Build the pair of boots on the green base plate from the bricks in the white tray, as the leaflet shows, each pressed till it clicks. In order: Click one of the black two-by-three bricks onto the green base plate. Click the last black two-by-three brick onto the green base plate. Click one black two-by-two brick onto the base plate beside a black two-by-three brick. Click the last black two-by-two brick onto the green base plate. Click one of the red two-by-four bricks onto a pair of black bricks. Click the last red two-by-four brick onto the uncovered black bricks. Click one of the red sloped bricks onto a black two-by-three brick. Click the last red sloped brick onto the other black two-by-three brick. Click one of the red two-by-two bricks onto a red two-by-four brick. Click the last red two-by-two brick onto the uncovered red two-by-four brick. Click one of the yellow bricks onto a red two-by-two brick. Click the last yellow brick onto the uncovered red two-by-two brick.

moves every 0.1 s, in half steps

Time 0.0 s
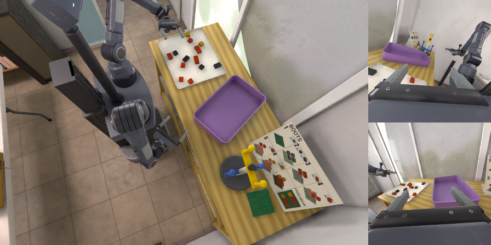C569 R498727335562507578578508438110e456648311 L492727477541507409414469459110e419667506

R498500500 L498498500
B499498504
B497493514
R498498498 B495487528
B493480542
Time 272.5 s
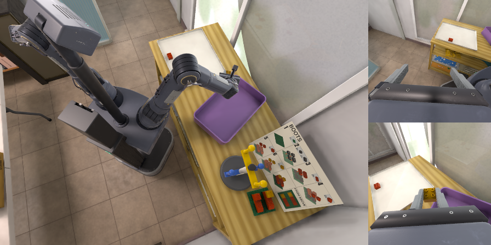C569 R571732414520553582597500476030e505646358 L347712457561562549563500422110e368638392

R511476334502526500500
R505474334502528500500
R497470332502530498500
R491470335502530498500
R483470331502532498500
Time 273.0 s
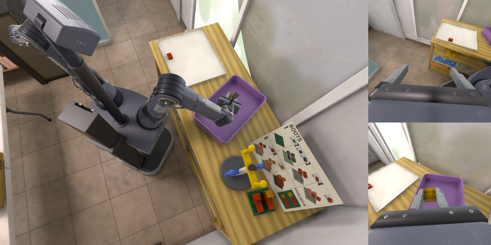C569 R570724372541550576588500453030e491642335 L347712457561562549563500422110e368638392

R477470333502534500500
R473470333502536500500
R471472339502534500500
R471476335500536498500
R473480335500536498500e461502486
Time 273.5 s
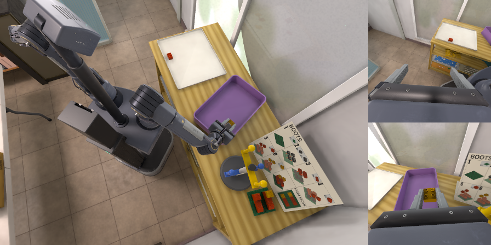C569 R562718329563548560569500428030e471642324 L347712457561562549563500422110e368638392

R473486331500536500500e477506481
R477494329500536500500
R487506329498534500500
R495516330498534500500
R509532334498532502500
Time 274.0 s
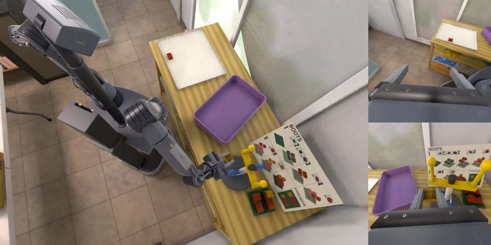C569 R558719286579548539544500410030e467647313 L347712457562562549563500422110e368638392

R521546335498530504500
R538562347498526506500
R552576360496524506500
R571592379496520504500
R584598403496516504500
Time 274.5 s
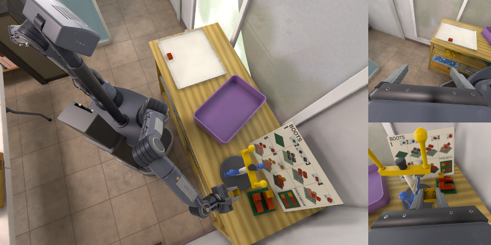C569 R569738250583551523526501404030e472667287 L347712457562562549562500422110e368638392

R599604434498512502500
R602600464498510502500
R589586486
R566558497
R538528500
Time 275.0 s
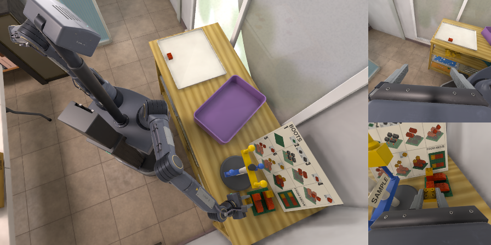C569 R590761243583553519521501402030e488690276 L347712457562562549563500422110e368638392

R516506501
hold
hold
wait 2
R500496504
R500496506
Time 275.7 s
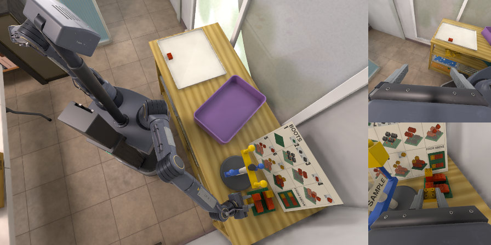C569 R591761243583553518521501402030e490692276 L347712457561562549563500422110e368638392

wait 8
R498500502
hold
hold
hold
hold
hold
hold
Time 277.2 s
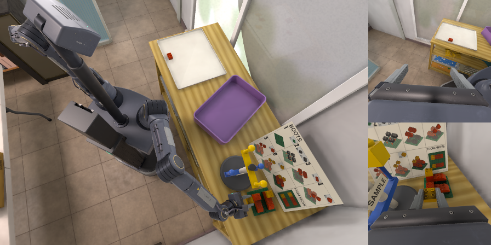C569 R591761243583553518521501402030e489692276 L347712457561562549563500422110e368638392

R522504507
R544510512
R563518519
R567522517498500500500
R553524514
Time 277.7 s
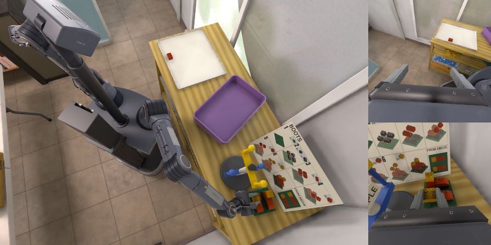C569 R602764245583553519522500402030e498697277 L347712457562562549563500422110e368638392

R534522509
R514518505
R504508502
R500502502
R498500502
